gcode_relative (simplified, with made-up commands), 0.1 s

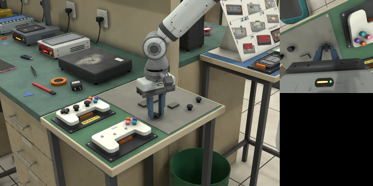R 423 443 19, 0 0 -100, 8 100 0, 27. Camera -395 972 569, 78 -45 -44, -51 -86 -3

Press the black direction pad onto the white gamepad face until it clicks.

G91 G1 X-2.7 Y13.4 Z14.7 A0.0 B0.0 C1.3 S17.6
